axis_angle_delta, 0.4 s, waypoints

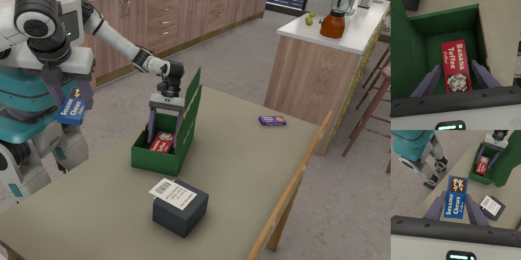R 433 -322 1167, -15 46 -87, 95 30 0, 51. L 513 30 860, 7 -43 -90, -99 -11 -2, 84. Base. Camera 870 -877 1543, -22 82 -54, 94 32 10

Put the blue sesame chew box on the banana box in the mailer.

right position: 0.2 1.1 -0.8; rotation: -0.35 0.72 0.60 0.2; gripper: 4.9
left position: -0.1 0.1 1.3; rotation: -0.25 -0.79 0.56 0.1; gripper: 8.4
base: 0.0 0.0 0.0
